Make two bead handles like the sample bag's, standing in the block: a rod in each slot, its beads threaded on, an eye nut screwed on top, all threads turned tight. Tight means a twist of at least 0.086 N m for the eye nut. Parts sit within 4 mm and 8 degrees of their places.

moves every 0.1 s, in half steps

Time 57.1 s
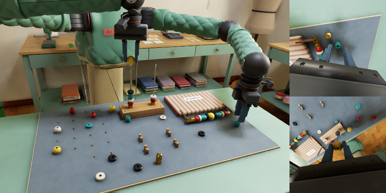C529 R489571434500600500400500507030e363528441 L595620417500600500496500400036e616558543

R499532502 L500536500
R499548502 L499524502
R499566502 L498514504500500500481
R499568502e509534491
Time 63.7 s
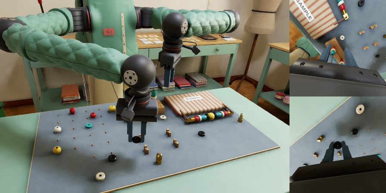C529 R496608373500600499400500502025e384547435 L527592432499600500459500409042e606544531

R492428580502494501500 L560532453498512499500
R491430582502494501500 L554538452498510499500
R490432584502494501500 L549540452498510499500
R491434586502494501500 L547542453498512499500
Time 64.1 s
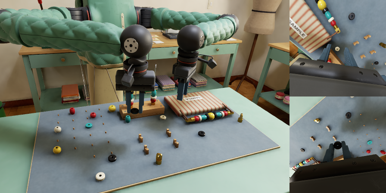C529 R494595388500600500400500498025e375540437 L538600423500600500453500412042e606549530

R491436586500494500500e483474506 L544544453498512499500
R490438588500494500500 L544544453500510500500
R490438593502494501500 L546544450500510500500
R491444591502494501500 L544536453498510499500
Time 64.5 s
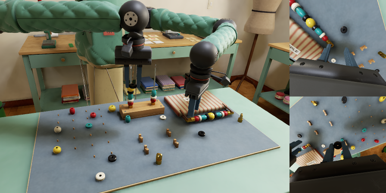C529 R491581408500600499400500493025e368533439 L549611411499600501445500417042e602554526

R493446592502494501500 L538530459498508499500
R492452594502494501500e493482505 L533520470498506499500
R492458589e495484504 L522512480498504499500
R494470572500496500500e499492502 L512504491
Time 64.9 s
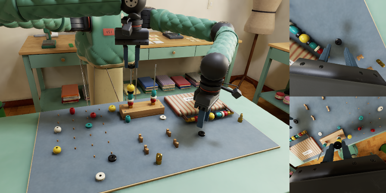C529 R489571427500600499401500489025e364528441 L556617403500600500441500419042e599557523

R496484553e503500499
R500494530503498499500e508504498 L502496501500502500500
Re509508496
hold
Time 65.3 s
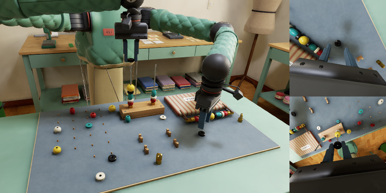C529 R489570434500600500401500488025e363527441 L556617403500600500440500420042e599557523

hold
hold
hold
L500496504
R503496504 L500496504
